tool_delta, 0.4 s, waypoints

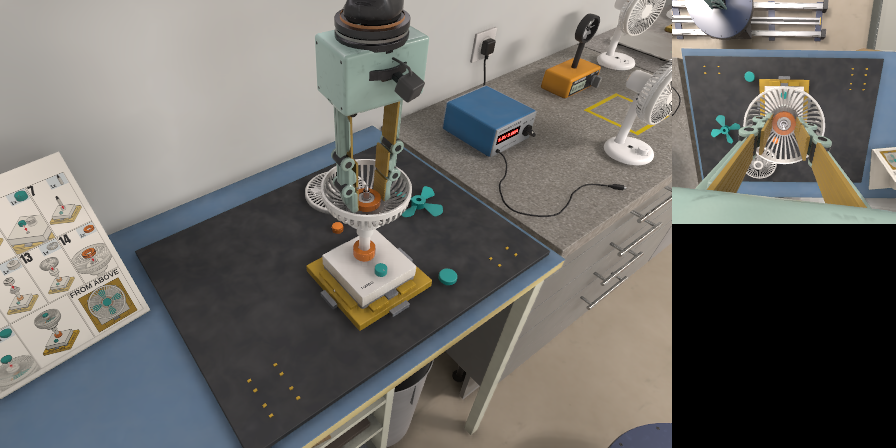R 39 472 571, 0 100 0, -88 0 -47, 44. Camera 689, -1 69 72, 100 2 0

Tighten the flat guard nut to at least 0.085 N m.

R500500500500500577497
